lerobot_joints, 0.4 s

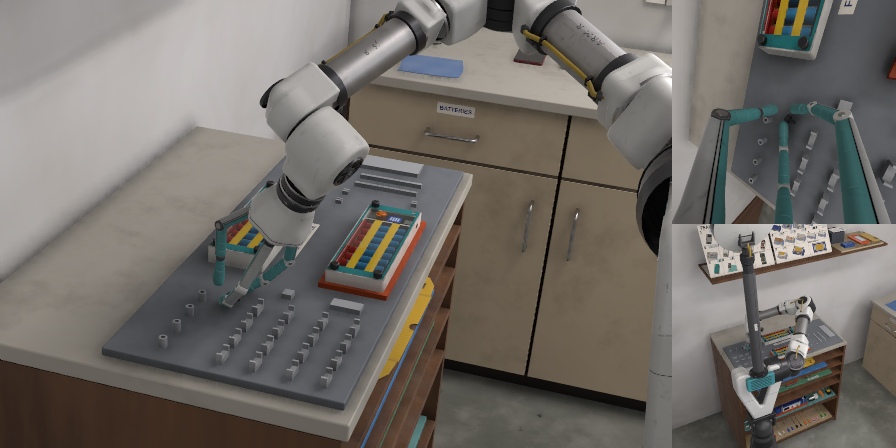R joints 123 39 -126 108 -109 64 89, 629 -185 28, 50 -15 -85, -83 21 -52, 22, tips 0 -18 199, 15 9 200, -15 8 199. Torso joints 268. Base. Camera 110 1007 757, 27 -86 -43, -94 -33 7
{"j1.pos": 123.2, "j2.pos": 39.1, "j3.pos": -125.6, "j4.pos": 108.3, "j5.pos": -109.1, "j6.pos": 64.0, "j7.pos": 88.9, "grip.pos": 13, "thumb_x.pos": 0.0, "thumb_y.pos": -17.5, "thumb_z.pos": 199.5, "index_x.pos": 15.0, "index_y.pos": 8.5, "index_z.pos": 199.5, "middle_x.pos": -15.5, "middle_y.pos": 8.2, "middle_z.pos": 199.3, "t1.pos": 267.9, "forward.pos": 0.0, "left.pos": 0.0, "turn_left.pos": 0.0}

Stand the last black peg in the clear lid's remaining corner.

{"j1.pos": 114.7, "j2.pos": 36.4, "j3.pos": -120.3, "j4.pos": 78.6, "j5.pos": -72.3, "j6.pos": 74.6, "j7.pos": 49.5, "grip.pos": 13, "thumb_x.pos": 0.0, "thumb_y.pos": -17.7, "thumb_z.pos": 199.5, "index_x.pos": 15.5, "index_y.pos": 8.9, "index_z.pos": 199.7, "middle_x.pos": -15.0, "middle_y.pos": 8.2, "middle_z.pos": 199.5, "t1.pos": 267.7, "forward.pos": -0.1, "left.pos": 0.1, "turn_left.pos": 0.0}
